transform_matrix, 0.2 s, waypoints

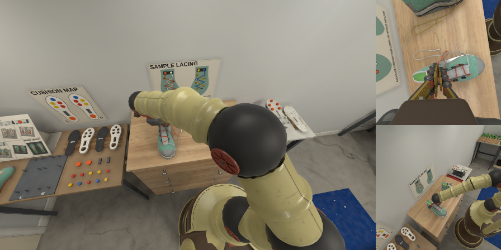R 510 235 1100, 27 -25 -93, -94 13 -31, 2. Camera 44 190 1733, 57 -10 -82, -16 -99 1
matrix: -0.201 -0.942 0.269 0.510 -0.959 0.133 -0.251 0.235 0.200 -0.308 -0.930 1.100; gripper: 0.002

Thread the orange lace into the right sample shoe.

matrix: -0.201 -0.941 0.270 0.510 -0.959 0.133 -0.249 0.235 0.199 -0.309 -0.930 1.100; gripper: 0.000
